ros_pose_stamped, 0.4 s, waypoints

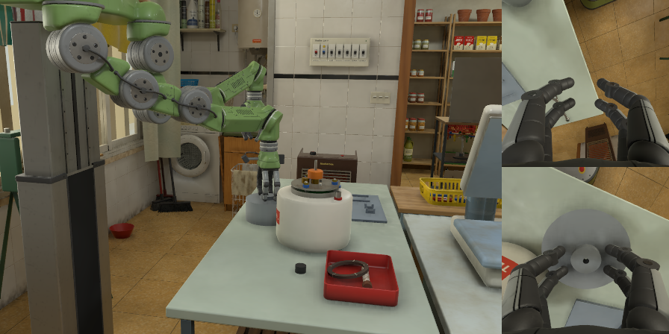R 455 280 88, 0 -1 -100, -39 92 -1, 58, tips 18 -37 147, 18 37 146, -18 37 146, -18 -37 147. L 334 592 231, 0 0 -100, -94 34 0, 33, tips 18 24 147, 18 -25 147, -18 -24 147, -18 24 146. Base. Camera 728 -1175 503, -22 95 -21, 97 23 1
right_pose: {position: {x: 0.4549, y: 0.2802, z: 0.0883}, orientation: {x: -0.199, y: 0.980, z: -0.003, w: 0.001}}
right_gripper: {position: 0.0584}
right_thumb: {thumb_x: 0.0180, thumb_y: -0.0372, thumb_z: 0.1466}
right_index: {index_x: 0.0184, index_y: 0.0373, index_z: 0.1463}
right_middle: {middle_x: -0.0184, middle_y: 0.0373, middle_z: 0.1462}
right_ring: {ring_x: -0.0184, ring_y: -0.0369, ring_z: 0.1467}
left_pose: {position: {x: 0.3343, y: 0.5920, z: 0.2313}, orientation: {x: 0.574, y: -0.819, z: 0.000, w: 0.001}}
left_gripper: {position: 0.0330}
left_thumb: {thumb_x: 0.0184, thumb_y: 0.0244, thumb_z: 0.1467}
left_index: {index_x: 0.0184, index_y: -0.0246, index_z: 0.1466}
left_middle: {middle_x: -0.0184, middle_y: -0.0240, middle_z: 0.1468}
left_ring: {ring_x: -0.0184, ring_y: 0.0237, ring_z: 0.1462}
base: {forward: 0.0000, left: 0.0000, turn_left: 0.000}

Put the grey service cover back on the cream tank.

right_pose: {position: {x: 0.4551, y: 0.2804, z: 0.0882}, orientation: {x: -0.199, y: 0.980, z: -0.003, w: 0.000}}
right_gripper: {position: 0.0485}
right_thumb: {thumb_x: 0.0181, thumb_y: -0.0322, thumb_z: 0.1466}
right_index: {index_x: 0.0184, index_y: 0.0323, index_z: 0.1463}
right_middle: {middle_x: -0.0184, middle_y: 0.0323, middle_z: 0.1462}
right_ring: {ring_x: -0.0184, ring_y: -0.0319, ring_z: 0.1468}
left_pose: {position: {x: 0.3343, y: 0.5922, z: 0.2312}, orientation: {x: 0.574, y: -0.819, z: 0.000, w: 0.001}}
left_gripper: {position: 0.0335}
left_thumb: {thumb_x: 0.0184, thumb_y: 0.0249, thumb_z: 0.1468}
left_index: {index_x: 0.0184, index_y: -0.0240, index_z: 0.1467}
left_middle: {middle_x: -0.0184, middle_y: -0.0236, middle_z: 0.1463}
left_ring: {ring_x: -0.0184, ring_y: 0.0240, ring_z: 0.1462}
base: {forward: 0.0001, left: -0.0001, turn_left: 0.000}
